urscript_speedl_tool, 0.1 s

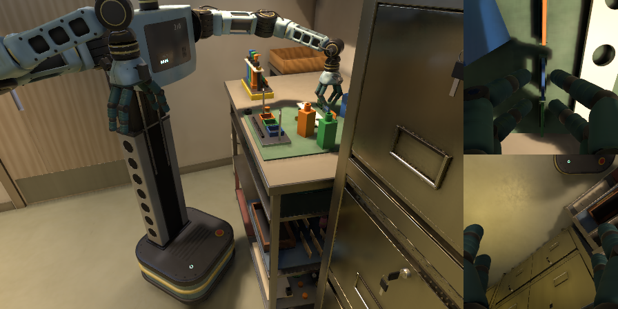R -229 260 619, 0 100 0, 53 0 85, 112, tips 19 -66 131, 19 66 131, -19 66 131, -19 -66 131. L 392 476 1186, 0 100 0, -99 0 -15, 18, tips 19 17 131, 19 -17 131, -19 -17 131, -19 17 131. Base. Camera 1402, -3 52 85, 100 6 0

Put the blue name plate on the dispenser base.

speedl(in_tool([0.000, 0.000, 0.000, 0.00, 0.00, 0.00]), a=5) # right
rq_move(0) # right
set_thumb([0.000, 0.000, 0.000]) # right
set_index([0.000, 0.000, 0.000]) # right
set_middle([0.000, 0.000, 0.000]) # right
set_ring([0.000, 0.000, 0.000]) # right
speedl(in_tool([0.003, 0.003, 0.058, 0.00, 0.00, 0.00]), a=5) # left
rq_move(214) # left
set_thumb([0.000, 0.000, 0.000]) # left
set_index([0.000, 0.000, 0.000]) # left
set_middle([0.000, 0.000, 0.000]) # left
set_ring([0.000, 0.000, 0.000]) # left
set_base([0.000, 0.000, 0.00])
